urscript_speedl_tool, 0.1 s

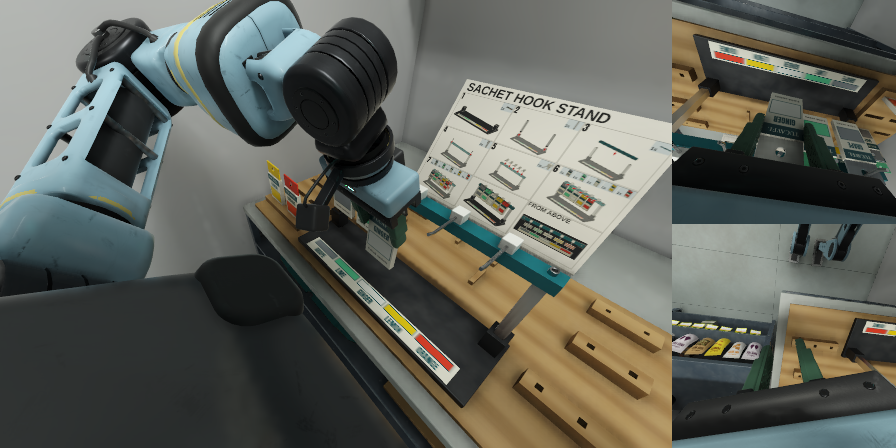R 314 229 -42, 0 100 0, -85 0 52, 32. L 64 251 281, 29 93 23, -62 0 79, 54. Base. Head 51 41. Camera 1298, 0 66 75, 100 0 0

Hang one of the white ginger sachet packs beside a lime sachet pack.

speedl(in_tool([0.000, 0.000, 0.000, 0.00, 0.00, 0.00]), a=5) # right
rq_move(180) # right
speedl(in_tool([-0.048, 0.003, 0.039, 0.00, 0.00, 0.00]), a=5) # left
rq_move(153) # left
set_base([0.000, 0.000, 0.00])
set_head([0.00, 0.00])
